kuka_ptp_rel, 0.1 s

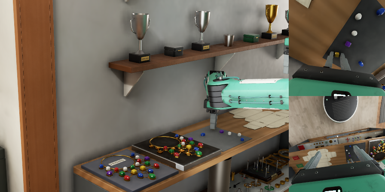R joints 111 41 -82 126 -64 98 -93, 402 -136 313, 0 0 -100, 0 100 0, 110. L joints 78 1 -87 54 78 -85 78, 700 -48 17, 0 1 -100, -42 91 1, 23. Torso joints 592. Camera -387 1483 671, 68 -68 -27, -71 -71 2

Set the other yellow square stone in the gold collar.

L: PTP_REL {A1 -0.14, A2 0.23, A3 0.21, A4 0.27, A5 0.02, A6 0.23, A7 0.49}
L: GRIP(0.0)
